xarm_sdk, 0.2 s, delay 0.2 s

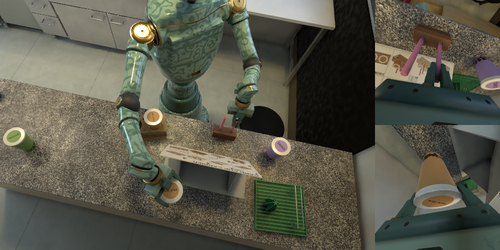R 670 -428 1112, 46 28 -84, -52 85 0, 93. L 522 -4 1024, 28 -22 -94, 62 78 0, 12. Base. Camera 816 -502 2052, -35 26 -90, 50 87 5
right.set_servo_cartesian([670.0, -428.4, 1112.2, 179.9, 33.0, -148.6])
right.set_gripper_position(715)
left.set_servo_cartesian([522.4, -3.6, 1023.5, 179.8, 20.7, 141.5])
left.set_gripper_position(94)
base.move(0.0, 0.0, 0.0)

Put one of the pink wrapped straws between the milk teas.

right.set_servo_cartesian([669.2, -428.2, 1114.0, 180.1, 33.1, -148.6])
right.set_gripper_position(634)
left.set_servo_cartesian([522.1, -3.8, 1050.0, 179.8, 20.8, 141.5])
left.set_gripper_position(65)
base.move(0.1, 0.0, 0.0)
